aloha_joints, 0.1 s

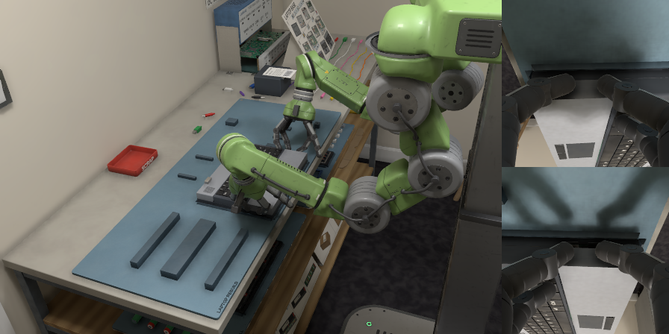R joints 13 -33 70 74 152 144 -60, 427 -162 899, 7 44 -89, -100 0 -7, 16, tips 18 -16 146, 18 16 147, -18 89 139, -18 -34 146. L joints 6 -29 62 82 152 144 -53, 428 122 899, 6 -44 -89, 100 0 7, 17, tips 18 17 147, 18 -16 147, -18 -90 139, -18 34 146. Torso joints 713. Base. Camera -37 1088 1726, 36 -75 -55, -91 -40 -6
[0.109, -0.508, 1.082, 1.424, 2.647, 2.514, -0.926, 0.13, 0.018, 0.017, 0.147, 0.018, -0.016, 0.147, -0.018, -0.090, 0.139, -0.018, 0.034, 0.146, 0.226, -0.572, 1.229, 1.286, 2.649, 2.510, -1.047, 0.13, 0.018, -0.016, 0.146, 0.018, 0.016, 0.147, -0.018, 0.089, 0.139, -0.018, -0.034, 0.146, 0.713, 0.000, 0.000, 0.000]

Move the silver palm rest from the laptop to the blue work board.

[0.078, -0.497, 1.060, 1.433, 2.659, 2.493, -0.883, 0.13, 0.018, 0.017, 0.147, 0.018, -0.016, 0.147, -0.018, -0.089, 0.138, -0.018, 0.034, 0.146, 0.193, -0.566, 1.210, 1.299, 2.659, 2.493, -1.004, 0.13, 0.018, -0.016, 0.147, 0.018, 0.016, 0.147, -0.018, 0.090, 0.139, -0.018, -0.034, 0.146, 0.712, 0.000, 0.000, 0.000]
